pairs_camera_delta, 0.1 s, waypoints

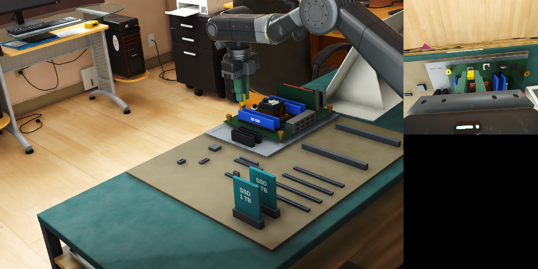R 121 -113 1573, 10 90 43, 74 -36 57, 16. Base. Camera 670, -10 -90 -43

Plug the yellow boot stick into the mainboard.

position x=-1 y=+2 z=+0 rotation rx=+0.2 ry=+0.0 rz=+0.1 grip=-16 | base forward=+0 left=+0 turn_left=+0.1
